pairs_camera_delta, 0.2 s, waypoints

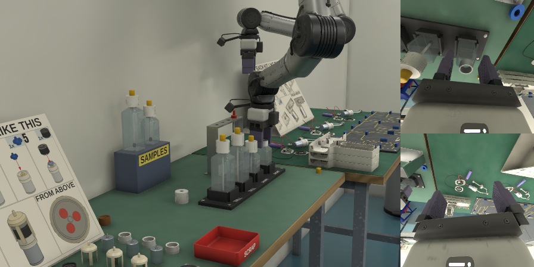R 171 -227 1945, 2 98 21, 15 -21 97, 94. L 180 23 1649, -2 97 24, 51 -20 84, 52. Base. Camera 479, -2 -98 -21

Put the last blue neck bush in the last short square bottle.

R: position x=+0 y=+0 z=+1 rotation rx=+0.1 ry=+0.0 rz=+0.0 | L: position x=-26 y=-2 z=+44 rotation rx=+7.5 ry=+3.8 rz=+12.6 | base forward=+0 left=+0 turn_left=+0.0
